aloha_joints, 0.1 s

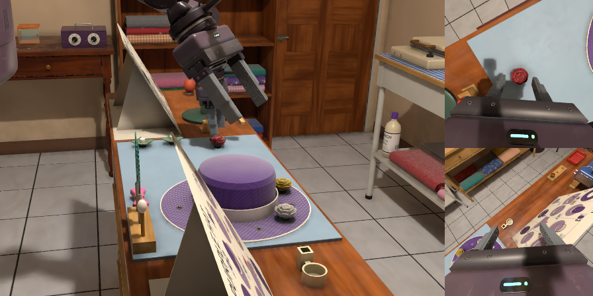R joints 130 20 -124 111 -73 -8 19, 544 -147 314, 58 -27 -77, -42 -91 0, 89. L joints 91 67 -118 76 -56 7 -95, 492 479 66, 13 -4 -99, -28 -96 0, 57. Torso joints 773. Base. Camera 517 -929 546, -1 93 -36, 100 2 2
[1.582, 1.170, -2.052, 1.332, -0.982, 0.128, -1.651, 0.52, 2.275, 0.350, -2.169, 1.932, -1.280, -0.147, 0.329, 0.81, 0.773, 0.000, 0.000, 0.000]

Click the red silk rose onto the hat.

[1.574, 1.169, -2.053, 1.327, -0.974, 0.129, -1.653, 0.52, 2.275, 0.350, -2.169, 1.931, -1.279, -0.147, 0.329, 0.81, 0.773, 0.000, 0.000, 0.000]
